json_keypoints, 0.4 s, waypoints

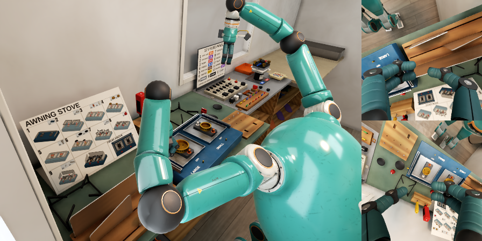R 485 -73 409, 0 2 -100, -68 73 1, 44, tips 0 -36 136, 12 25 131, -12 24 131. L 331 392 224, 0 0 -100, 25 97 0, 20, tips 0 19 129, 12 -18 131, -12 -18 131. Base. Camera -137 725 752, 62 -56 -55, -64 -76 5
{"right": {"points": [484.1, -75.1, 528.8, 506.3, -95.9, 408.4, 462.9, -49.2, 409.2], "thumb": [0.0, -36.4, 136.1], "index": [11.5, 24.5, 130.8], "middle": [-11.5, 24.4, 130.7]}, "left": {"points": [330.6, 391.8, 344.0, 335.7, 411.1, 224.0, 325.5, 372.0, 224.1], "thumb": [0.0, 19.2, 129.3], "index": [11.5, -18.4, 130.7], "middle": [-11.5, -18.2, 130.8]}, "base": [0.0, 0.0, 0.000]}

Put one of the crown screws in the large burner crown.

{"right": {"points": [479.3, -171.7, 528.9, 494.2, -185.9, 408.6, 464.7, -153.3, 409.1], "thumb": [0.0, -24.3, 129.4], "index": [11.5, 17.1, 130.7], "middle": [-11.5, 15.8, 130.6]}, "left": {"points": [330.5, 391.6, 344.3, 335.7, 410.9, 224.3, 325.5, 371.7, 224.4], "thumb": [0.0, 19.0, 129.4], "index": [11.5, -18.5, 130.6], "middle": [-11.5, -18.7, 131.2]}}
